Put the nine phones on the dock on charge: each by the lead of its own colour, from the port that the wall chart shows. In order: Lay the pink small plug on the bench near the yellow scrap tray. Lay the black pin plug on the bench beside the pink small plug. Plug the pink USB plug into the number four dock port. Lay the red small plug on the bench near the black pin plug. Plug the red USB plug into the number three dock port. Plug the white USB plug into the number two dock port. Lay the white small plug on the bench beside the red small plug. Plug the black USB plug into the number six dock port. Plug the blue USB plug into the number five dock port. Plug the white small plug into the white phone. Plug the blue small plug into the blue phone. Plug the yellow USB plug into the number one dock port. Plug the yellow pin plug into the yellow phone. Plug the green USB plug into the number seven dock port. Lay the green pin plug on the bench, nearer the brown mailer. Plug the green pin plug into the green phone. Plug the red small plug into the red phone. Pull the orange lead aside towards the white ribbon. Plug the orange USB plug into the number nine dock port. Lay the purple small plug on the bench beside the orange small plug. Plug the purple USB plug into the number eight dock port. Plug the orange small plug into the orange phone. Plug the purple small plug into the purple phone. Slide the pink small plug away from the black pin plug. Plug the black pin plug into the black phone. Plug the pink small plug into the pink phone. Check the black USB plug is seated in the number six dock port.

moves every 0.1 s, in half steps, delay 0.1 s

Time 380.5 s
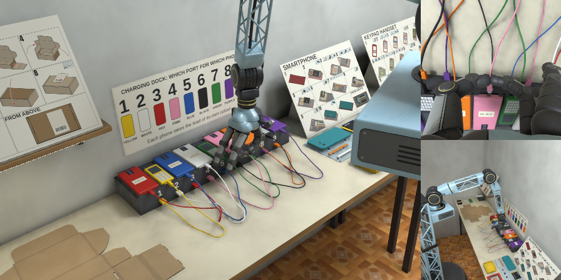C529 R514683563496600495425494434000t500488659i530610668m500507661r470610668e536506530

Rt500506496i500494504m500490494r500494504
Rt500507496i500493504m500489494r500494504
Ri500493504m500489493r500493504
Ri500494503m500488493
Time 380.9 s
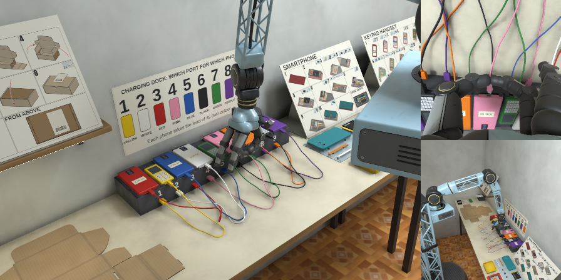C529 R514683563496600496425494434000t500488659i530602673m500507661r470602673e536506530

Ri500494503r500496502
R498500501504498495500r500496502
R497500502511496485500i500496502r500496502e433504454
R494500502518494477500t500508495m500487492e405504428
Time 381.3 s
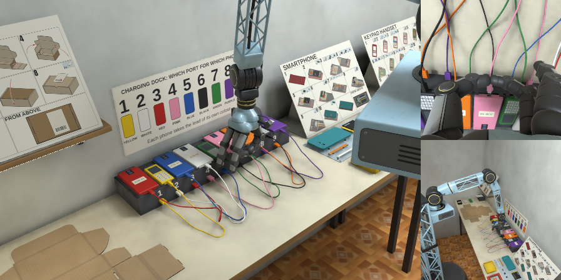C529 R514683564501600499426500433000t500488659i530596676m500507661r470597675e530506526

R493498500520494476500r500498501
R495498503516496484500t500510494m500484490e426512437
R495498506t500511493m500483489
R499502508t500509494i500499500m500487491r500498500
